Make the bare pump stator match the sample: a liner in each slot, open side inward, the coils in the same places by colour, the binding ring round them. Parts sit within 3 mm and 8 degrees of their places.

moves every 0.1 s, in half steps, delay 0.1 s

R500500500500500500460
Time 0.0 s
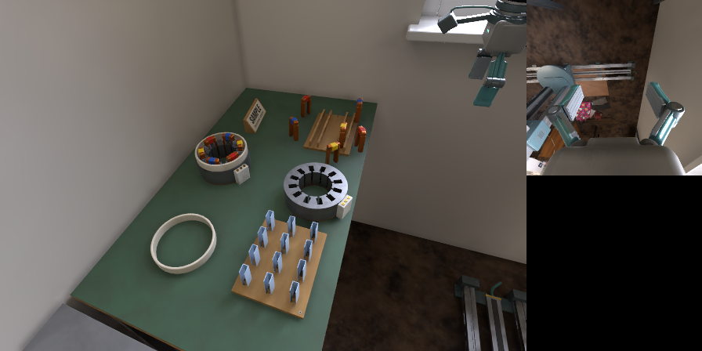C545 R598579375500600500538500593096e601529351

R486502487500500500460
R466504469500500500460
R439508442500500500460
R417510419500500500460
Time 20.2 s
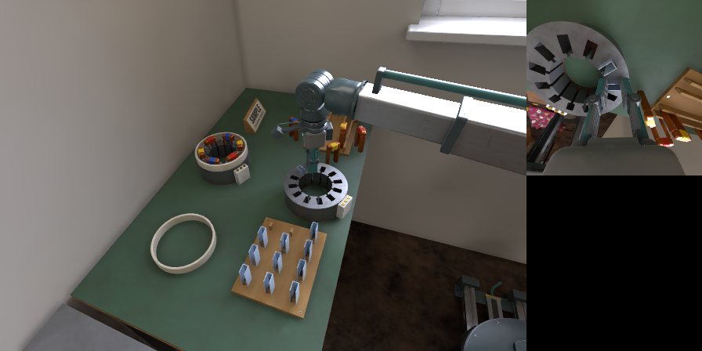C545 R522639394500600500495500600024e543583381

hold
R500496500
R499478497
R499458488500502500500
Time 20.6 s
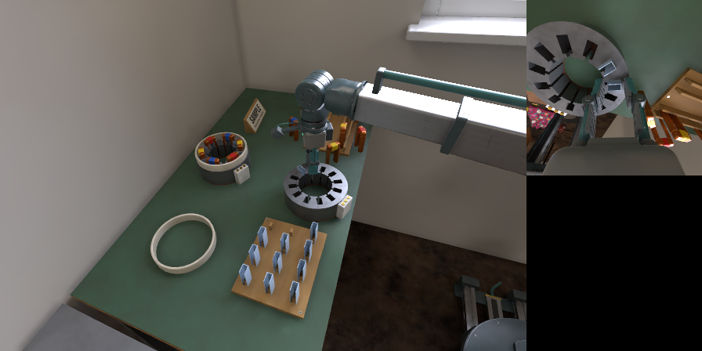C545 R522639394500600500495500600032e543583381

R495450458500508500500
R493454421500516500500
R490470389500526500500
R487484372500532500500
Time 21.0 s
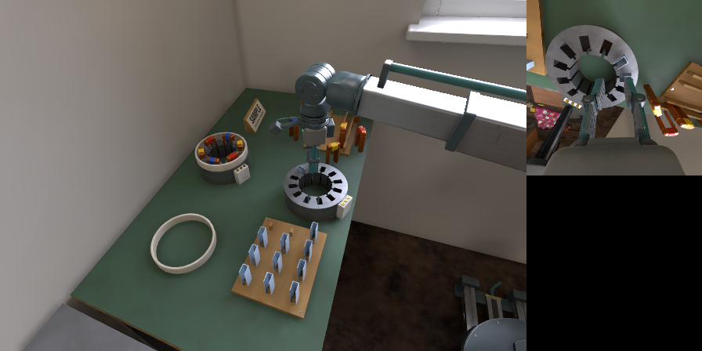C545 R521632387500600500501500600032e543577376

R487494366500536500500
R487500363500536500500
R487504362500538500500
R489508362497536501500
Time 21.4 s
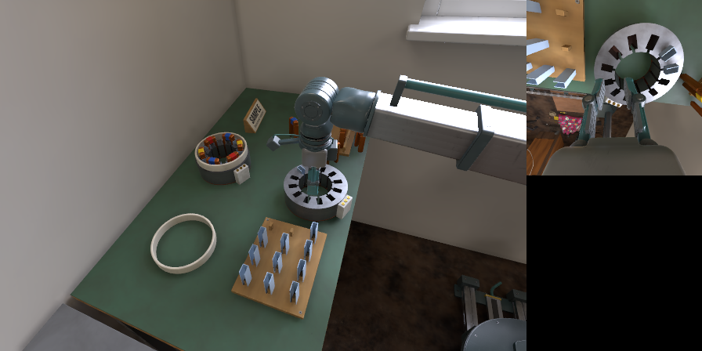C545 R519631366500600501520499598032e542576357

R489516373497530501500
R491524392497522501500
R493532426
R496536461500506500500
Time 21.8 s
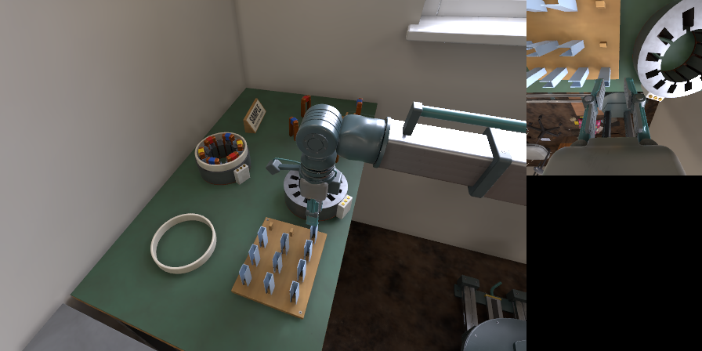C545 R518633346500600500536500593032e541578339

R498528486
hold
hold
hold
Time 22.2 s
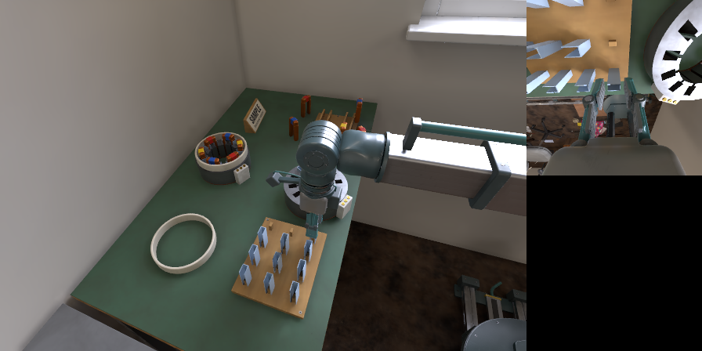C545 R517638343500600500537500593032e541582335

hold
R500500500500500500483
hold
hold
hold
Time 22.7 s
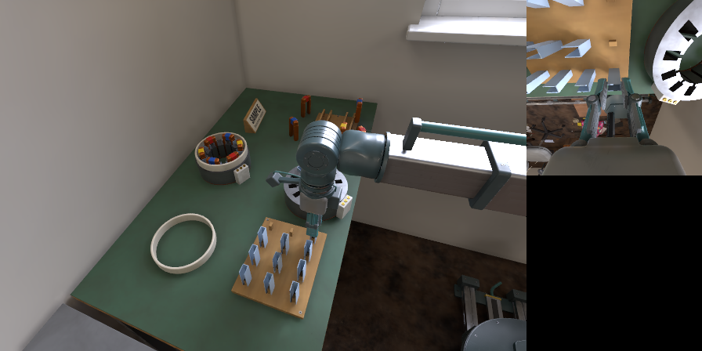C545 R517638343500600500537500593021e541582335

hold
hold
R500488500
R502466501
R506442520
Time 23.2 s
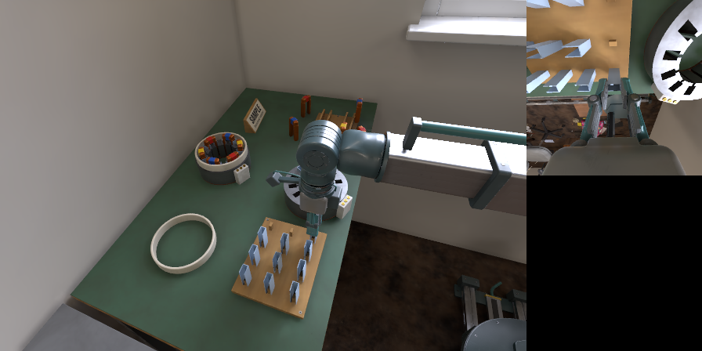C545 R517637343500600500537500593020e541582335

R513426552500504500500
R522428590500506500500
R528444619498508499500
R532464634500508500500
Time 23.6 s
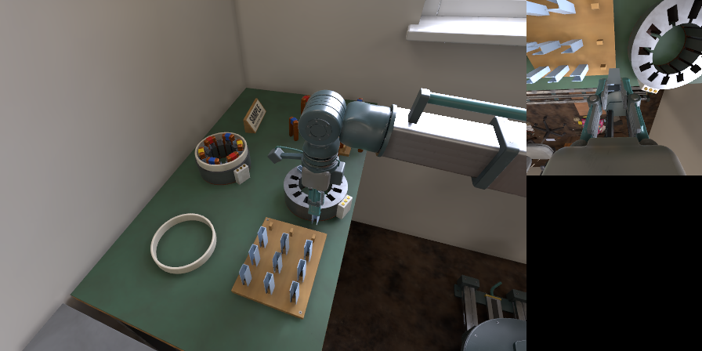C545 R519626351500600500539500592020e542573341

R535480642500508500500
R536490645500508500500
R537494648500508500500
R534500635
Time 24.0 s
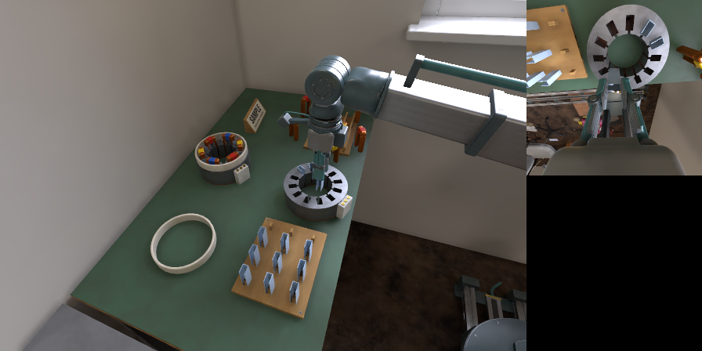C545 R525622374500600499543501590020e546569360

R528506615503506499500
R520508580
R510506544
hold
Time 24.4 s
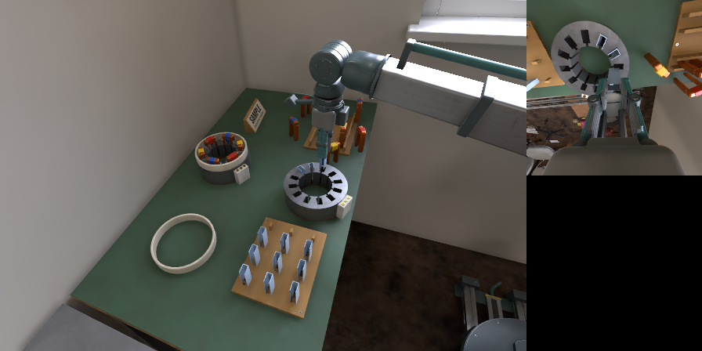C545 R529623392500600500546500589020e550569377

hold
hold
R500510500
R500520500
R500524500
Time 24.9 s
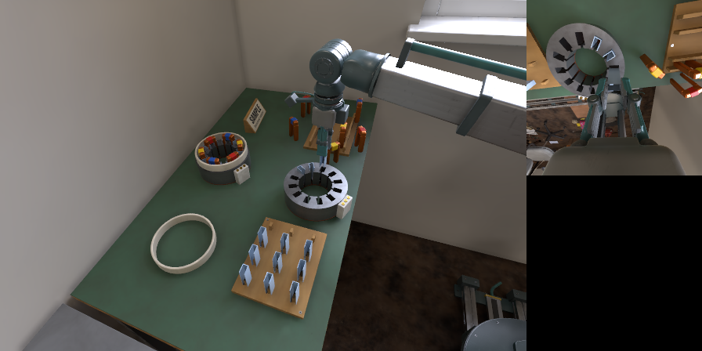C545 R530623393500600500546500589020e550569379

R500524500
R500524500
R500528500
R500536500
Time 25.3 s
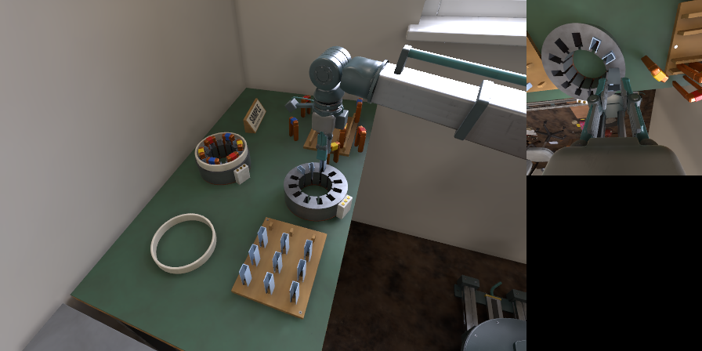C545 R530627393500600500546500589020e550573379

R500544500
R500550500
R500550500
R500540500
